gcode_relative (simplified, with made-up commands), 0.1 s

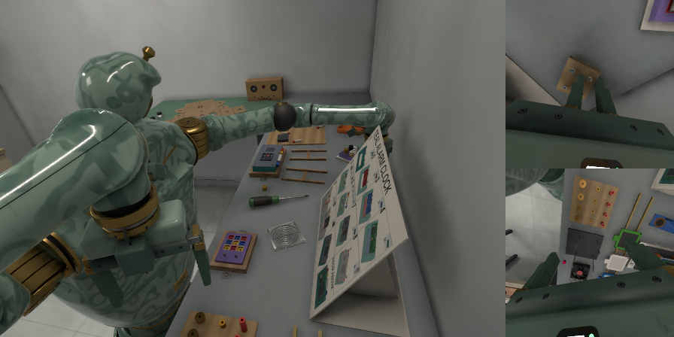R 347 -182 1081, -1 0 -100, 82 57 -1, 110. L 587 530 844, -1 1 -100, 63 78 0, 20. Base. Camera 598 -350 1404, -39 76 -51, 91 39 -12

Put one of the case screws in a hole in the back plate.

T2 G91 G1 X0.2 Y0.1 Z-4.2
